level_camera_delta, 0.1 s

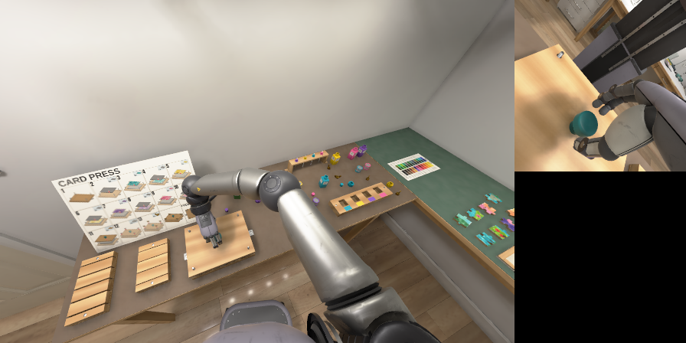R -146 605 230, 2 100 -2, 38 -2 -93, 44, tips 13 11 104, 20 68 106, 5 68 105, -8 34 55. Base. Head -5 49. Camera 1495, 0 75 66, 100 0 0

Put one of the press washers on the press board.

R500478500500500500499t500500500i500500500m500499500r500500500 B500500500
